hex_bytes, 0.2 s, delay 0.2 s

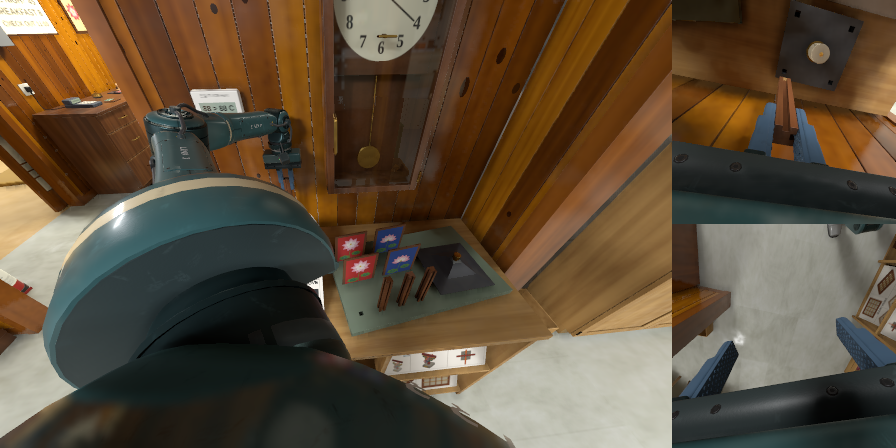R 451 280 -445, 0 100 0, -52 0 86, 110. L -165 406 660, 1 100 -1, -100 1 -7, 20. Base. Head 59 41. Camera 1416, 0 66 75, 100 0 0

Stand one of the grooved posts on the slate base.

8008008008008008000007F7804978800800800FFC800800800800800
